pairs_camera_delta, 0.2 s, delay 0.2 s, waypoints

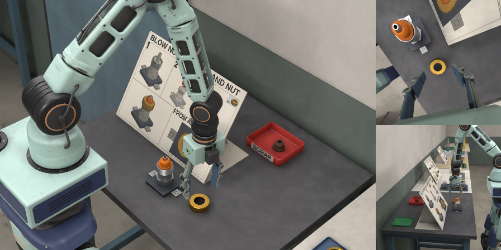R 36 169 1715, -3 76 64, 85 -31 42, 80. Base. Camera 2111, 3 -76 -65

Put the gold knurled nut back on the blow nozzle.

position x=-1 y=+3 z=+3 rotation rx=+0.0 ry=+0.1 rz=-0.4 | base forward=+0 left=+0 turn_left=+0.0
